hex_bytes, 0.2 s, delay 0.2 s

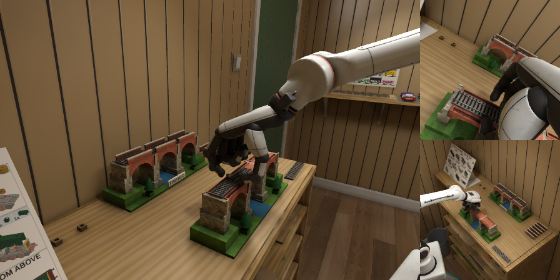R 56 289 569, -12 99 -12, -84 -3 53, 22, tips 24 35 155, 24 95 157, 9 62 104, -14 59 91, -31 57 83. Base. Camera 417, 1 32 95, 100 -2 0

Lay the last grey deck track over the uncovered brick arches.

5A17AE794800800800DC880080D8008008008008008008008017F48097FA7F580D800800800
